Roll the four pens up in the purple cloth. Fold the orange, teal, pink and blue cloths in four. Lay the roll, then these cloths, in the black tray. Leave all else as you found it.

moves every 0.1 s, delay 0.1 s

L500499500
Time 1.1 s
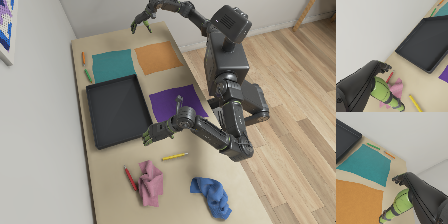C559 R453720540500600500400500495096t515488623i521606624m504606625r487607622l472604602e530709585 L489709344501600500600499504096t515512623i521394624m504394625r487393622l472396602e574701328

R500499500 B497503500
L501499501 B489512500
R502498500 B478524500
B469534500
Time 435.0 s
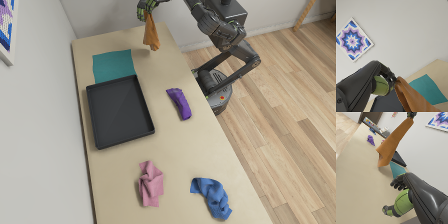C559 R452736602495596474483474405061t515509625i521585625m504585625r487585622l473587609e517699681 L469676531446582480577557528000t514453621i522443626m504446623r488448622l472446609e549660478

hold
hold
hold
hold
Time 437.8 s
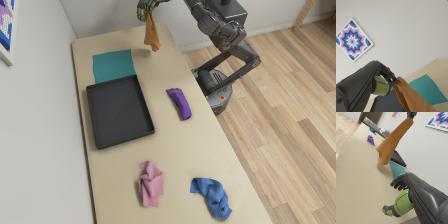C559 R452736602496597474482474405060t515509625i521585625m504585625r487585622l473587609e517699681 L469676531446582480577557528000t514453621i522443626m504446623r488448622l472446609e549660478

R506493493500511494500t500502500i500499500m500499500 L495498498501497499500
R507492491500514493500t500507500i500496500m500497500l500499500 L494498498501496498500
R507492491499516492500t500498500i500501500m500499500 L493498498501495498500
R507492491498516492500i501500500m500499500r500499500l500499500 L493497498501495498500
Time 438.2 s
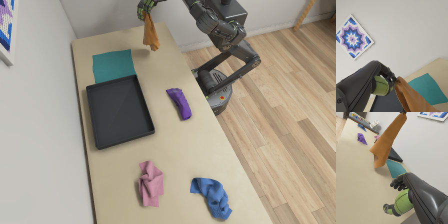C559 R455733599500597474463476410052t515515625i521581625m504582625r487584622l473586609e519698682 L466676531449584479577555533000t514453621i522443626m504446623r488448622l472446609e547659481

R508491490498516492500i500501500e505495503 L493497498501496498500
R508492489498516492500t500499500i500499500m500499500r500498500l500499500e504493502 L494498498501496499500
R508492488497516492500 L494498497501495499500
R508492488497516493500l500499500 L493498498502495498500
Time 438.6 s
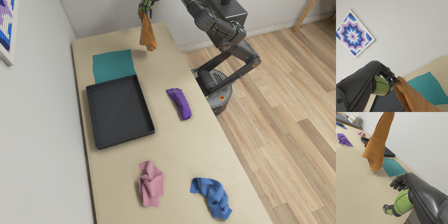C559 R457730595505595470440479423055t515512625i521581625m504582625r487582622l473584609e521696684 L463675530453585477576552538000t514453621i522443626m504446623r488448622l472446609e545659485

R507492488496516493500t500505500i500498500m500499500 L493498498502496498500
R507492488496516493500t500500499i500499500r500499500l500499500 L493498498501496498500
R508493487497517494500t500504500i500497500m500498500 L493498497501495498500
R508493486497517494500t500501500i500499500m500499500r500499500l500499500 L493498498501495499500
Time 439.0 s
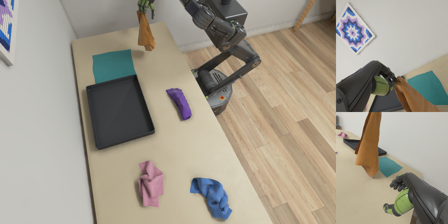C559 R461727589506593463419482444051t515514624i521580625m504581625r487581622l473583609e521695684 L459675529458587475575548546000t514453621i522443626m504446623r488448622l472446609e542659491

R508494485496517494500t499500500m500499500r500499500 L494497498501495499500
R508493485496517495500t500499500m500499500r500499500l500499500 L493497498501496498500
R508493484496517496500r500499500 L493498498501496498500
R508494483496517496500t500501500i500499500r500499500l499499500 L493498497501495498500
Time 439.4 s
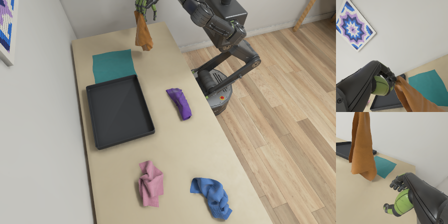C559 R463725583503590457408486464050t515514624i521579625m504579625r487580622l473582609e520693682 L456674529462589474573546551000t514453621i522443626m504446623r488448622l472446609e541660494

R507494483495517496500r500499500e491485489 L493497497501495498500
R507494483495517497500r500499500l500499500e489485486 L493497498501496499500
R507494483494517497500m500499500r500499500l500499500e488487485 L495498498501497499500
R507495482494517497500t500501500i500499500r500499500 L497499498501498499500
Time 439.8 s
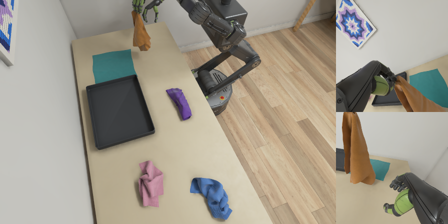C559 R465723576496587451401489489048t515515624i521578625m504579625r488579622l472581609e515687677 L452674528466590473570543556000t514453621i522443626m504446623r488448622l472446609e538660500

R506495481493517498500m500499500
R506495481493517499500t500501500r500499500l500499500 L501498499500499501500
R506495480493517499500m500499500 L502498500
R506495480493516499500t500501500i500499500r500499500 L502498500500500500500
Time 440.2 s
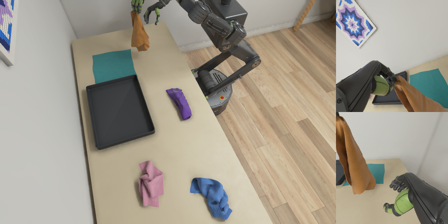C559 R467721568484582444402491515047t515516624i521577625m504578625r488578622l472580609e508681669 L451673528467590473569543558000t514453621i522443626m504446623r488448622l472446609e538660502

R506496480493516499500
R506496480493516500500t500501500
R505496479493516500500e486486461
R504497478493516500500t500501500i500499500r500499500l500499500e487487458
